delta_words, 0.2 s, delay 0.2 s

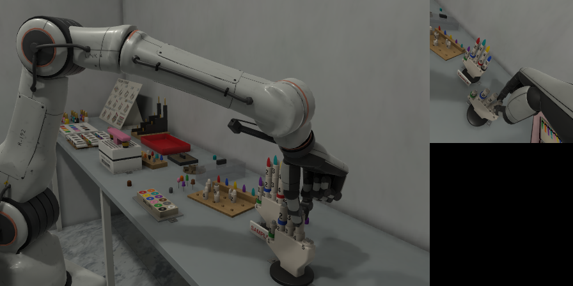R 192 352 728, 2 100 3, 67 -3 74, 1, tips 22 52 176, 24 84 178, 10 64 89, -14 61 79, -31 59 72. Base. Camera 508, 0 26 97, 100 -2 0

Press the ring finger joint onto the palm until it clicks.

R left 1 down 2 away 1 tipaway 0 open 16t500480504i497527504m500497505r500498503l501499502 B500500500
